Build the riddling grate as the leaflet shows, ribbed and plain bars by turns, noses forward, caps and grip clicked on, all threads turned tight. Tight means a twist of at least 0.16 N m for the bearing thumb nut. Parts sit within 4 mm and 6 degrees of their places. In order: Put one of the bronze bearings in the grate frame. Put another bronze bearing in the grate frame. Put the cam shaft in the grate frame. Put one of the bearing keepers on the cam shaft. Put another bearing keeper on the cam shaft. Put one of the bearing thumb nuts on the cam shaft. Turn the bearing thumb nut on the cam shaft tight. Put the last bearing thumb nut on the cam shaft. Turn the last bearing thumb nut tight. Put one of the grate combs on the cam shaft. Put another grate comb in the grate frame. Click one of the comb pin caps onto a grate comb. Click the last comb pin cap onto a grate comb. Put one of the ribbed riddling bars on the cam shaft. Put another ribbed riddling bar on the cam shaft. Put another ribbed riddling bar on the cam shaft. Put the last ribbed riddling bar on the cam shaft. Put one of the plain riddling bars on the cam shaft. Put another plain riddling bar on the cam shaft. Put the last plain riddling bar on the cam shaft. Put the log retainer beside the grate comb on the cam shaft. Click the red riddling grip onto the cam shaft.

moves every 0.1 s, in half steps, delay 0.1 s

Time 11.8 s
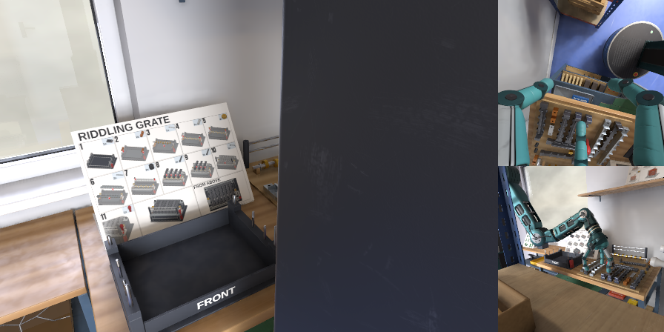C528 R637592396501600500404501472097t500443653i549528652m451528652e587556340

B551500500
B543500500
B529500500
B511500501
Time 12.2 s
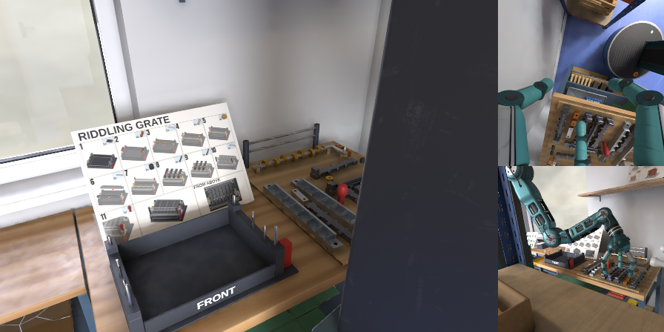C528 R655594411499600499404499472097t500443653i549528652m451528652e602556353

B501500506
B498500515
B499500525
B500500535
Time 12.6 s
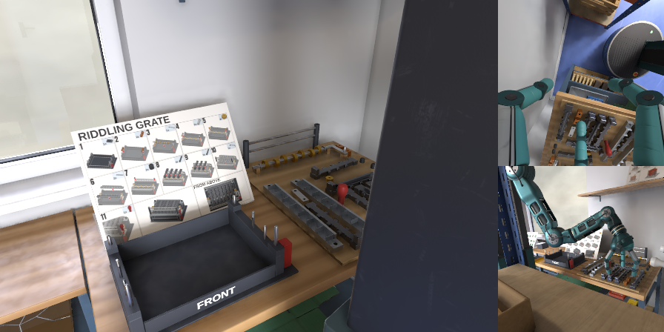C528 R654592413500600500405500470097t500443653i549528652m451528652e604556356

R504504506 B501500544
B500500552
B500500560
R495496497 B500500567
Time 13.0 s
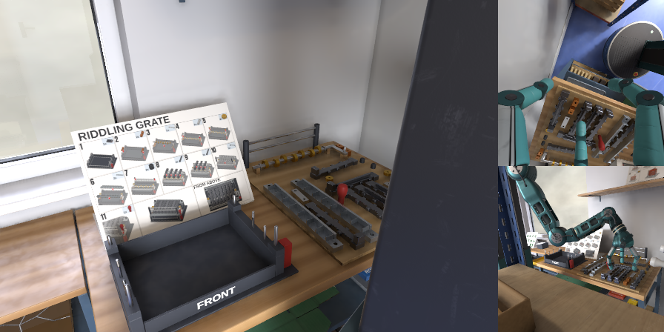C528 R642593423500600500409500459097t500443653i549528652m451528652e598556359

R496498500 B500500573
B500500577
B500500580
B500500583
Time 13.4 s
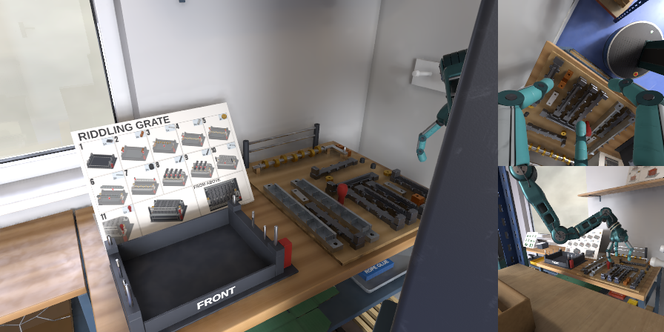C528 R617593435500600500419500441097t500443653i549528652m451528652e588556364

B500500585
B500500586
B500500584
B500500582
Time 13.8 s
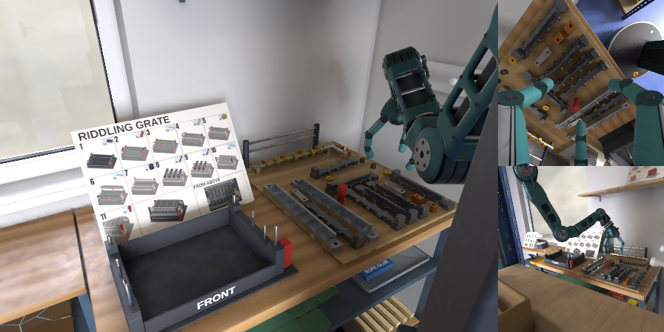C528 R587593443500600500436500423097t500443653i549528652m451528652e576556367

B500500579
B500500575
B500500569
B500500563
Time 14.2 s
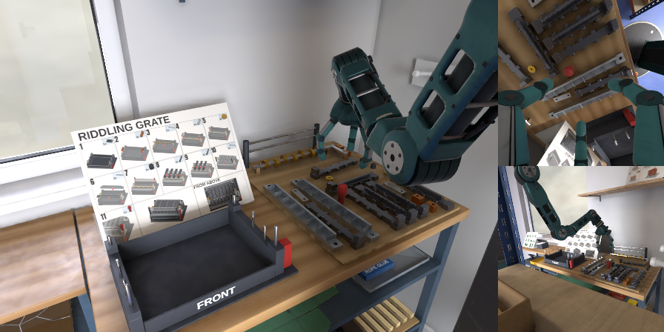C528 R557593444500600500455500411097t500443653i549528652m451528652e563556367

B500500555
B500500548
R502500502 B500500540
B500500530
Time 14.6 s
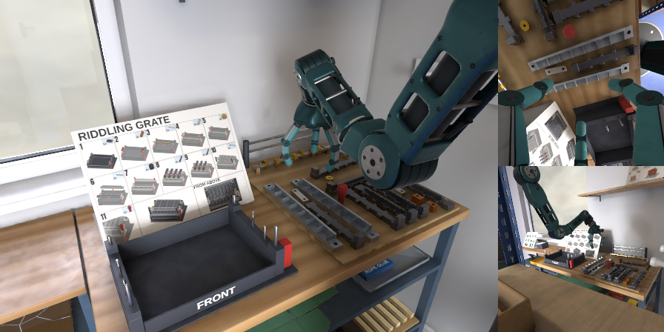C528 R536593439500600500470500404097t500443653i549528652m451528652e555556365

B500500520
R502500500 B500500510
hold
hold
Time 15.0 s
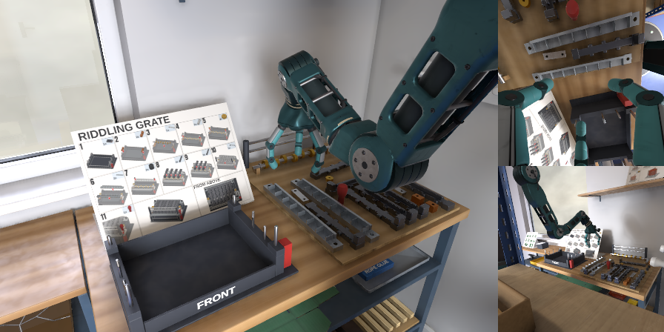C528 R528593437500600500477500403097t500443653i549528652m451528652e552556364

B500500500
E510501
E536503
E569505
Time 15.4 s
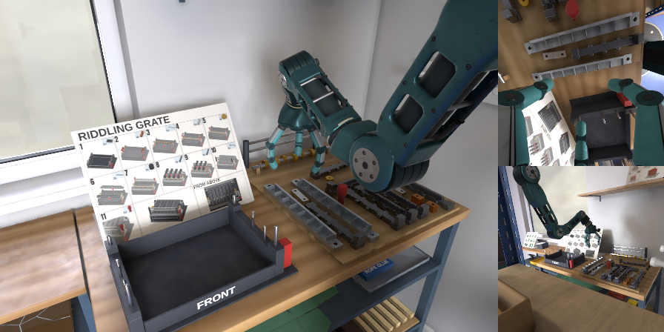C528 R528593437500600500477500403097t500443653i549528652m451528652e552556364

E595507
E603507
E588506
E557504
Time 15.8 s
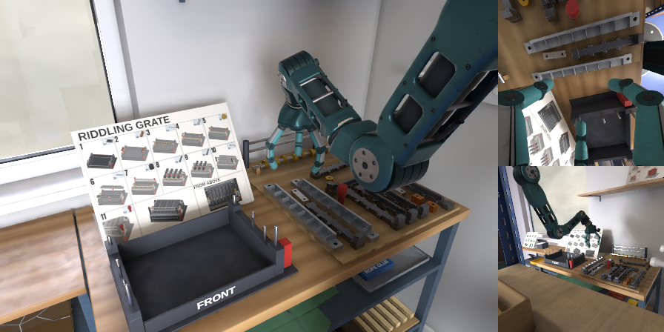C528 R528593437500600500477500403097t500443653i549528652m451528652e552556364

hold
hold
hold
hold
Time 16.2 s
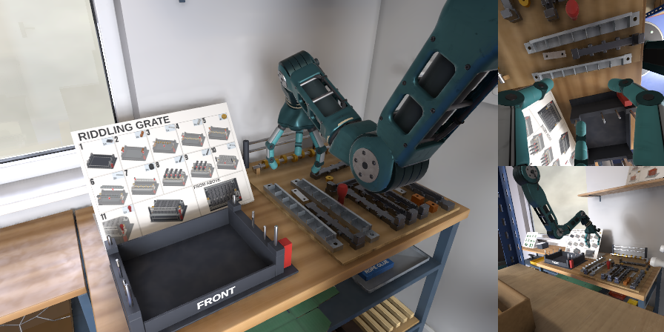C528 R528593437500600500477500403097t500443653i549528652m451528652e552556364

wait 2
R514494502
R533486505500502500500
R555486508503508499500
R572488509505514498500
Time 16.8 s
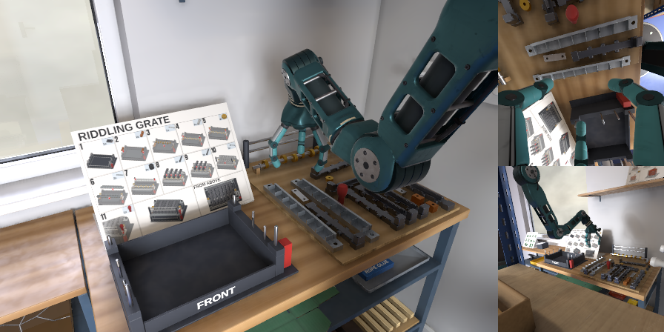C528 R531591437500600500476500403097t500443653i549528652m451528652e553556364

R591492511508520497500
R603494514508526497500
R609496514511530496500
R611496515511530496500
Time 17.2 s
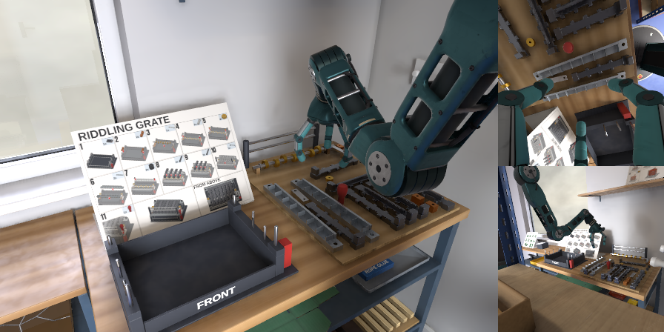C528 R548589440502600505463505407097t500443653i549528652m451528652e558557362

R611498515509530493500
R611498515509530493500
R611502515508528492500
R611502515508528492500
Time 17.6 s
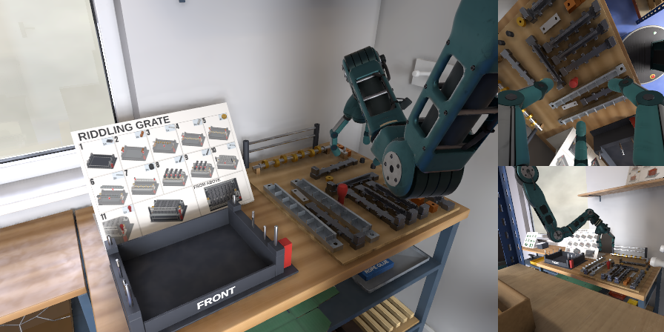C528 R572589443507599511444513418097t500443653i549528652m451528652e564558361

R610506517508528491500
R610512517508526491500
R607520515508524491500
R605530514508524491500
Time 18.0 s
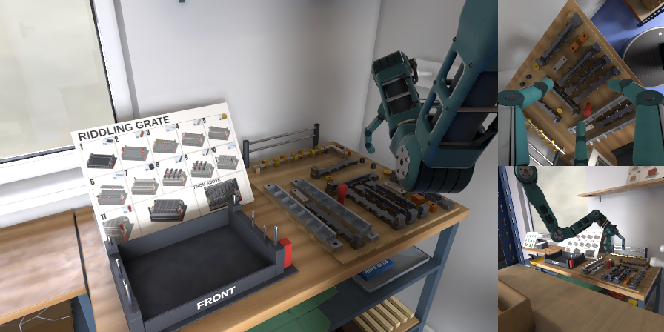C528 R595590447514598514430520431097t500443653i549528652m451528652e569557364

R600542515508522491500
R594556514507520490500
R578572512507520490500
R560582508506518492500
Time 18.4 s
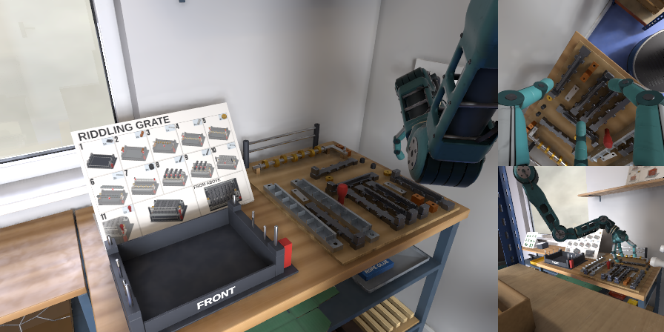C528 R617599449522596516422527444097t500443653i549528652m451528652e575556367

R537580505505514493500
R518570503
R506554502
R500538500501502498500
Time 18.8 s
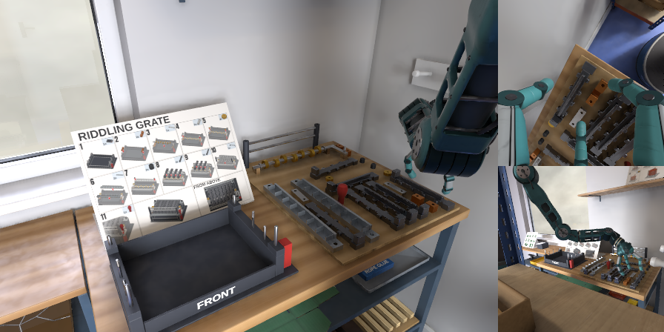C528 R626615451528595516418532453097t500443653i549528652m451528652e577554371

R498518499
R498508499500500500500
hold
hold
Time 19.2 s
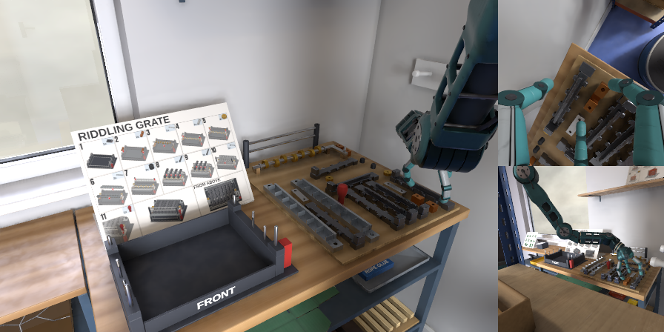C528 R626620451529595516418533454097t500443653i549528652m451528652e578553372

R499510502
R499524502
R500534500
R500538500
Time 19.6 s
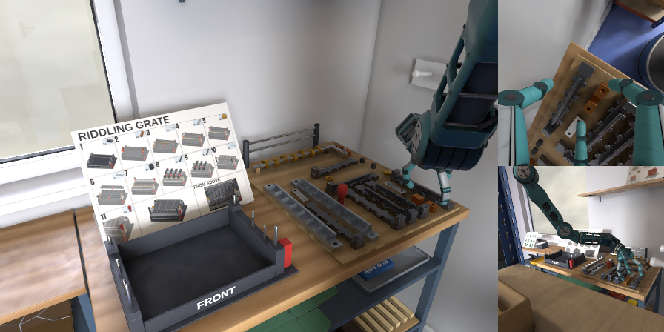C528 R626622451528595516418532453097t500443653i549528652m451528652e578552373

R500532500
R500522500
R500512500
hold
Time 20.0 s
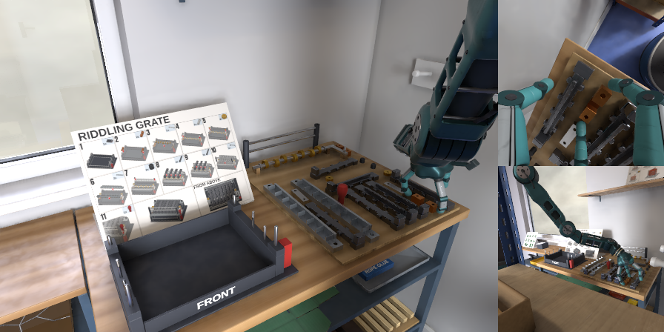C528 R626629451528595516418532453097t500443653i549528652m451528652e579550377

hold
Rt500503500i498499500m502499500
Rt500508500i493496500m507496500
Rt500512500i490494500m510494500
Rt500502500i499499500m501499500
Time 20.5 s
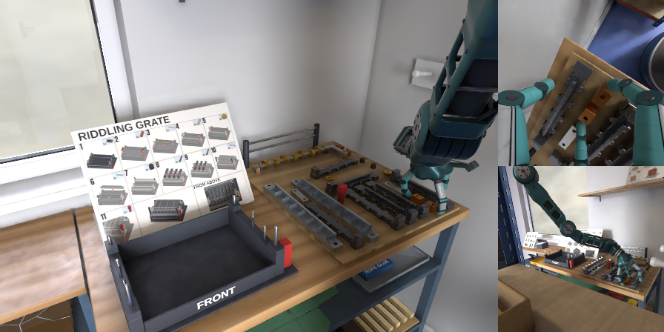C528 R626629451528595516418533454092t500446653i547527652m453527652e579550377

Rt500504499i494496499m506496499
Rt500508498i487493498m512493498
Rt500517497i478487495m522488495
Ri479488495
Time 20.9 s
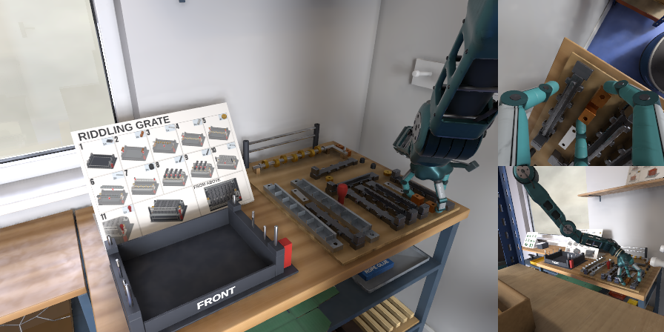C528 R626629451528595516418532454078t500454652i541524652m459524652e579550377

Rt500508498i481489495
Rt500491502i497498500m503498500
hold
Ri496498500m504498500
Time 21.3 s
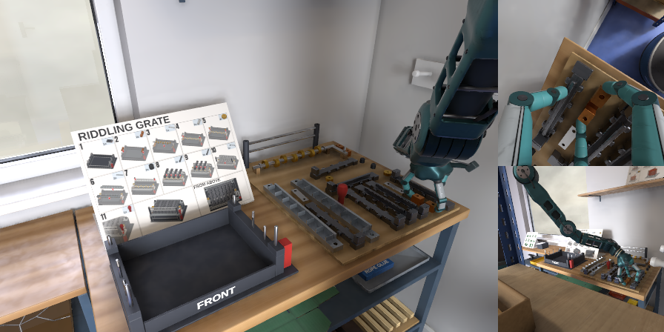C528 R626629451528595516418532453069t500466650i541523652m459523652e579550377

Ri494497500m505497500
Rm506497500
Ri493496500m507496500
R500498500i492496499
R500490500i492495499m508495499
R500478500i491495499
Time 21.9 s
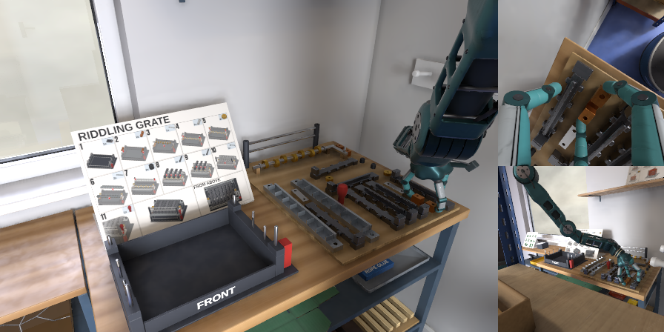C528 R626629451528595516418532453076t500456652i541524653m459524653e579550377

R496458498502502501500m509495498
R487442494500504500500i490494498m510494498
R464430487500512500500i489494498
R441426479500522500500m510494498
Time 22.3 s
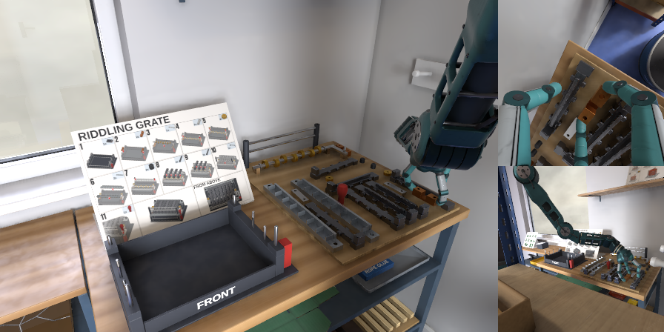C528 R625621451529595516417533455076t500456652i541524653m459524653e577553373

R417436475500534500500i488493498m511494498
R405448477500544500500
R399460487502550501500i487493497m512493497
R399466502504554500500i487492497
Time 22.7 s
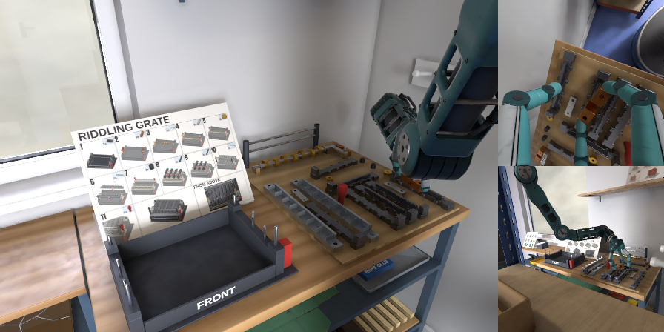C528 R610608446531594510409533474076t500456652i541524653m459524653e570555370

R398474519509554499500i486492497m513493497
R400478535515552500500i486492497m514492497
R399482544523550503500i485492497
R400484546529548508500m515492497
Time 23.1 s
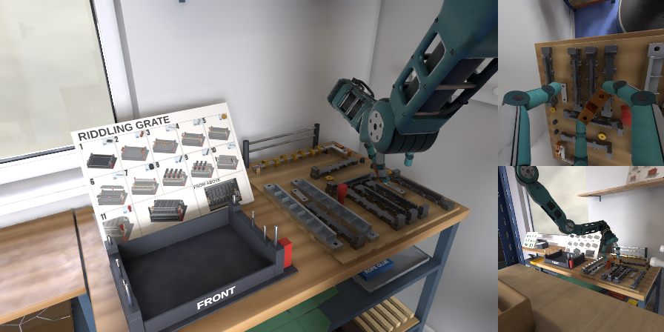C528 R589603448534594505406533511075t500456652i541523653m459524653e561547383

R401486543532542512500i485491496
R401488538534538517500i484491496m516491497
R399492533534536521500
R399494528535534526500i483490496m517490496
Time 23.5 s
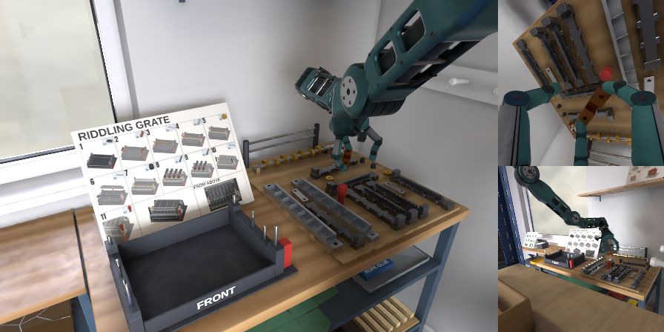C528 R568600458530594516414520546075t500456652i540523653m459524653e552536394

R395494520530532530500
R392494513527530533500m518490496
R391494501515530535500i482490496
R390496488502528536500m519489496
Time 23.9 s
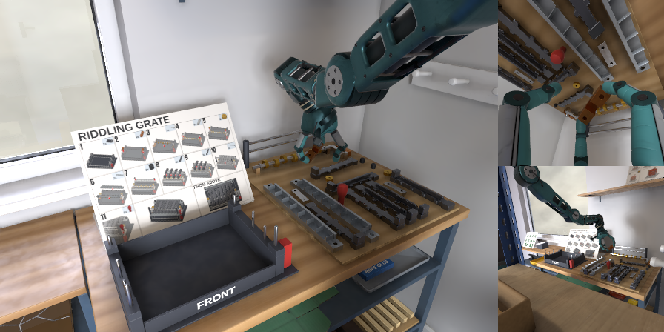C528 R546599463517593531426491567075t500456652i540523653m459523653e545533395

R392494478491528535500i481489495
R396496468486528533500
R397496462484528532500m520489495
R399498457484526532500i480489495m520488495
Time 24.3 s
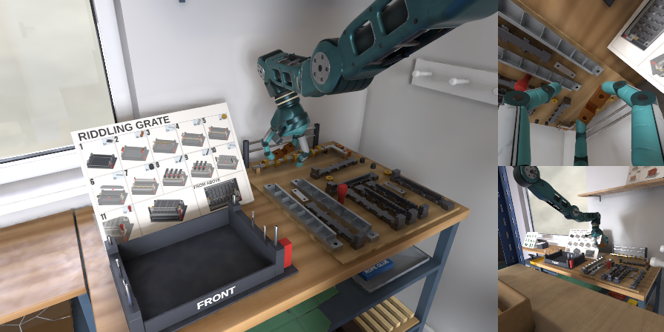C528 R523599458501596527446478581075t500456652i540523653m459523653e539527398

R400498453488526534500m521488495
R402500449489526535500i479488495
R404502444489526537500m522488494
R408500441487526536500i479488494
